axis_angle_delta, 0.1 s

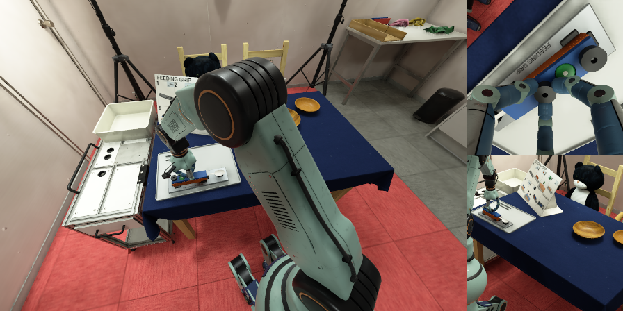R 480 156 73, 0 0 -100, 100 7 0, 20, tips 0 -18 146, 16 8 146, -16 9 146. Camera 47 173 678, 55 -31 -78, -48 -87 0

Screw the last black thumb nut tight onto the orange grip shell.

position: 0.0 0.0 0.0; rotation: 0.00 0.00 -1.00 29.3; gripper: 0.5; thumb: 0.0 0.8 -0.4; index: -1.4 -0.5 -0.7; middle: 1.2 -0.9 -0.7
